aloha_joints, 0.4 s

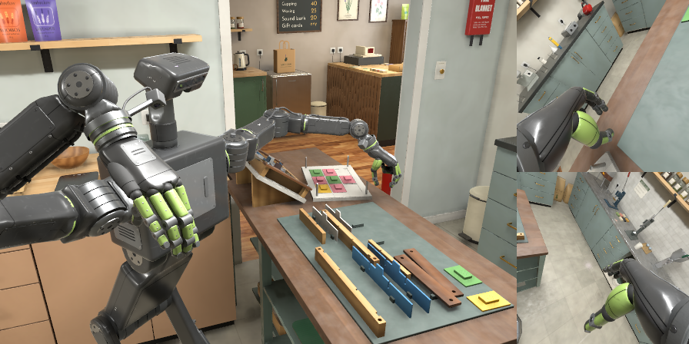R joints 141 69 -88 114 -79 101 -133, 359 -296 397, 0 0 -100, 100 0 0, 96, tips 15 -12 123, 21 106 124, 4 106 125, -13 107 122, -28 104 102. L joints 77 104 -84 73 102 -48 -11, 326 730 103, 0 0 -100, -92 -40 0, 35, tips 15 -22 124, 23 -72 126, 6 -72 126, -10 -40 66, -21 -39 60. Torso joints 454. Base. Camera 791 -625 687, -57 74 -36, 80 60 -3
[1.345, 1.813, -1.471, 1.268, 1.774, -0.834, -0.189, 0.37, 0.015, -0.022, 0.124, 0.023, -0.072, 0.126, 0.006, -0.072, 0.126, -0.010, -0.040, 0.066, -0.021, -0.039, 0.060, 2.456, 1.203, -1.533, 1.992, -1.378, 1.771, -2.329, 1.00, 0.015, -0.012, 0.123, 0.021, 0.106, 0.124, 0.004, 0.106, 0.125, -0.013, 0.107, 0.122, -0.028, 0.104, 0.102, 0.454, 0.000, 0.000, 0.000]

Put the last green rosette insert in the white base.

[1.299, 1.756, -1.342, 1.396, 1.536, -0.900, 0.157, 0.37, 0.015, -0.022, 0.124, 0.023, -0.072, 0.126, 0.006, -0.072, 0.126, -0.010, -0.041, 0.065, -0.021, -0.039, 0.060, 2.456, 1.203, -1.534, 1.992, -1.379, 1.770, -2.329, 1.00, 0.015, -0.012, 0.123, 0.021, 0.106, 0.124, 0.004, 0.106, 0.125, -0.013, 0.107, 0.122, -0.028, 0.104, 0.102, 0.454, 0.000, 0.000, 0.000]
